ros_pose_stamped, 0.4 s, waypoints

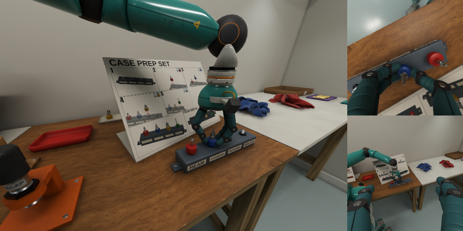R 277 -248 430, 57 74 -35, 78 -62 -3, 126, tips 0 -75 146, 12 74 147, -12 74 147. L 452 157 58, 0 0 -100, -64 77 0, 18, tips 0 18 145, 12 -16 147, -12 -18 147. Head 41 22. Camera 179 60 238, 70 60 -38, 65 -76 0
right_pose: {position: {x: 0.2766, y: -0.2481, z: 0.4302}, orientation: {x: -0.744, y: -0.347, z: -0.508, w: 0.261}}
right_gripper: {position: 0.1261}
right_thumb: {thumb_x: 0.0000, thumb_y: -0.0749, thumb_z: 0.1456}
right_index: {index_x: 0.0115, index_y: 0.0736, index_z: 0.1467}
right_middle: {middle_x: -0.0115, middle_y: 0.0736, middle_z: 0.1467}
left_pose: {position: {x: 0.4525, y: 0.1572, z: 0.0579}, orientation: {x: -0.337, y: 0.941, z: -0.001, w: 0.002}}
left_gripper: {position: 0.0181}
left_thumb: {thumb_x: 0.0000, thumb_y: 0.0183, thumb_z: 0.1452}
left_index: {index_x: 0.0115, index_y: -0.0163, index_z: 0.1465}
left_middle: {middle_x: -0.0115, middle_y: -0.0175, middle_z: 0.1468}
head: {pan: 0.708, tilt: 0.391}

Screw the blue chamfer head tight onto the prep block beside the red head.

right_pose: {position: {x: 0.2766, y: -0.2481, z: 0.4300}, orientation: {x: -0.744, y: -0.348, z: -0.508, w: 0.261}}
left_pose: {position: {x: 0.4532, y: 0.1574, z: 0.0590}, orientation: {x: -0.606, y: 0.796, z: 0.000, w: 0.002}}
left_gripper: {position: 0.0278}
left_thumb: {thumb_x: 0.0000, thumb_y: 0.0239, thumb_z: 0.1454}
left_index: {index_x: 0.0115, index_y: -0.0219, index_z: 0.1468}
left_middle: {middle_x: -0.0115, middle_y: -0.0227, middle_z: 0.1469}
